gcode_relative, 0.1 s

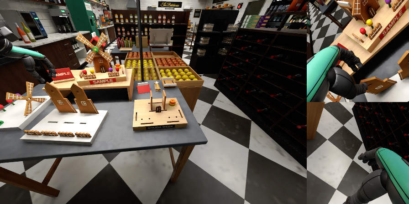R 278 -487 293, 1 0 -100, 78 -62 1, 96, tips 15 -12 123, 21 106 124, 4 106 125, -13 107 122, -28 104 102. L 623 433 244, 0 0 -100, -99 15 0, 33, tips 15 -23 125, 24 -71 126, 6 -71 126, -10 -40 66, -21 -39 60. Base. Head -4 30. Camera 163 -7 450, 77 -7 -63, -8 -100 1

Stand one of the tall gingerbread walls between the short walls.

T2 G91 G1 X0.3 Y3.3 Z-1.2 A0.0 B0.0 C0.4 S33.4
